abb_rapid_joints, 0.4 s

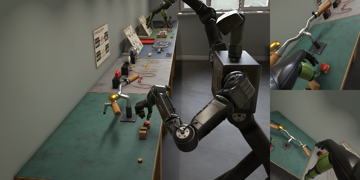R joints -12 133 57 87 117 -91 33, 405 -281 517, 0 0 -100, 100 0 0, 96, tips 15 -12 123, 21 106 124, 4 106 125, -13 107 122, -28 104 102. L joints 53 32 -58 114 47 -73 34, 465 26 79, -1 -12 -99, -81 58 -6, 18, tips 15 -30 125, 24 -63 126, 7 -63 126, -10 -40 66, -21 -39 59. Torso joints 429. Base. Camera 340 1322 765, 12 -92 -37, -99 -12 -4
T_ROB_R: MoveAbsJ [-12.5,133.4,57.3,87.0,116.5,-90.6,32.7], vmax, fine, tool0;
T_ROB_R: g_MoveTo 96.0;
T_ROB_R: Set_thumb [15.0,-12.1,123.1];
T_ROB_R: Set_index [21.1,105.6,124.2];
T_ROB_R: Set_middle [4.0,106.3,125.3];
T_ROB_R: Set_ring [-12.5,106.7,121.6];
T_ROB_R: Set_little [-28.1,104.4,102.2];
T_ROB_L: MoveAbsJ [53.3,31.9,-57.6,113.9,47.4,-73.4,33.8], vmax, fine, tool0;
T_ROB_L: g_MoveTo 18.4;
T_ROB_L: Set_thumb [15.4,-29.8,124.7];
T_ROB_L: Set_index [24.0,-63.5,125.9];
T_ROB_L: Set_middle [6.6,-62.8,125.6];
T_ROB_L: Set_ring [-9.9,-40.4,66.3];
T_ROB_L: Set_little [-21.3,-39.0,59.4];
Set_torso [428.6];
Set_base [0.0,0.0,0.0];

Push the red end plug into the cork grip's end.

T_ROB_L: MoveAbsJ [54.8,26.9,-59.5,115.3,38.7,-84.2,46.7], vmax, fine, tool0;
T_ROB_L: g_MoveTo 44.2;
T_ROB_L: Set_thumb [15.4,-17.2,124.4];
T_ROB_L: Set_index [23.9,-76.0,125.7];
T_ROB_L: Set_middle [6.6,-76.8,125.6];
T_ROB_L: Set_ring [-10.0,-40.4,66.4];
T_ROB_L: Set_little [-21.0,-39.1,59.5];
Set_base [0.0,-0.1,0.0];
